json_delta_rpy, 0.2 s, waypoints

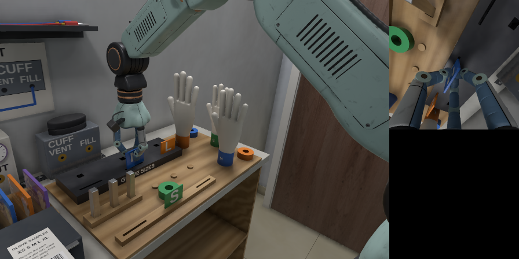R 551 -62 66, -4 1 -100, 99 -15 -4, 0, tips 0 -11 146, 4 3 145, -7 4 144. Camera 83 372 424, 50 -77 -40, -82 -57 7

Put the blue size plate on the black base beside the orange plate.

{"arm": {"position": {"x": 0.0, "y": 0.0, "z": 10.0}, "grip": 0.01, "thumb": {"thumb_x": 0.0, "thumb_y": 13.0, "thumb_z": -7.6}, "index": {"index_x": -16.0, "index_y": -10.0, "index_z": -12.0}, "middle": {"middle_x": 15.4, "middle_y": -9.3, "middle_z": -10.8}}}
